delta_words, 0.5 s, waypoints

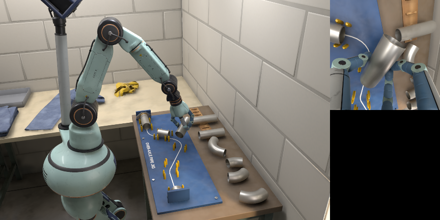R 71 758 1273, 29 95 10, 84 -20 -51, 33, tips 0 -38 147, 8 16 140, -9 16 141. Base. Camera 861, -2 46 89, 100 4 0

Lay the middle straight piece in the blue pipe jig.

R left 40 up 1 near 183 tipnear 10 ccw 22 tipright 1 close 15t500532488i490483491m510484491
